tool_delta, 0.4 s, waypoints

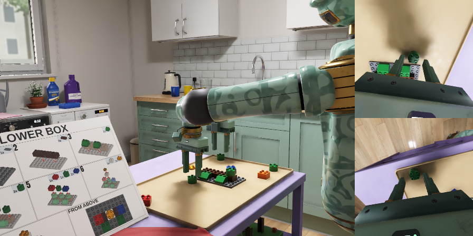R 170 346 1340, -1 100 0, 75 1 -66, 47. L 41 355 1076, -1 100 -1, -66 0 75, 48. Base. Camera 401, 0 16 99, 100 3 0

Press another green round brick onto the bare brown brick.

R499500499 L500500518 B500500500
